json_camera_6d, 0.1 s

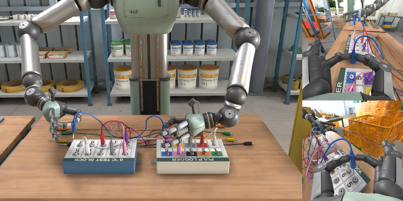R -272 82 1085, 78 41 -47, -61 31 -73, 7, tips 0 -14 128, 23 78 145, 0 10 130, -23 78 145. L 44 102 1093, -98 19 6, -1 -35 94, 7, tips 0 15 129, 23 -82 143, 0 -10 131, -23 -82 143. Base. Camera 671, -2 -92 -38
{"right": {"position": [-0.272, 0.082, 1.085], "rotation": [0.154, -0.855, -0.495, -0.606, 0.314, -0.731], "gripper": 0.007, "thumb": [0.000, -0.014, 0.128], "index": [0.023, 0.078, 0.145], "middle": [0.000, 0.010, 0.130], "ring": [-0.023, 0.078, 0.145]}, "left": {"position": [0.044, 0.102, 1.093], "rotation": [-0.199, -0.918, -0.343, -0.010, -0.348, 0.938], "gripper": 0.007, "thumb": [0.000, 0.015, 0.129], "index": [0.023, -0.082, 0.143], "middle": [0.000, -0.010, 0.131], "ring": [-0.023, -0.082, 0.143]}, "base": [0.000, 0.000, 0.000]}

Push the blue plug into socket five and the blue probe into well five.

{"right": {"position": [-0.270, 0.108, 1.086], "rotation": [0.133, -0.863, -0.488, -0.615, 0.314, -0.723], "gripper": 0.000, "thumb": [0.000, 0.006, 0.113], "index": [0.023, 0.078, 0.145], "middle": [0.000, -0.022, 0.101], "ring": [-0.023, 0.077, 0.145]}, "left": {"position": [0.043, 0.135, 1.104], "rotation": [-0.186, -0.921, -0.342, -0.019, -0.345, 0.939], "gripper": 0.000, "thumb": [0.000, -0.001, 0.119], "index": [0.023, -0.085, 0.142], "middle": [0.000, 0.014, 0.113], "ring": [-0.023, -0.084, 0.143]}, "base": [0.000, 0.000, 0.000]}
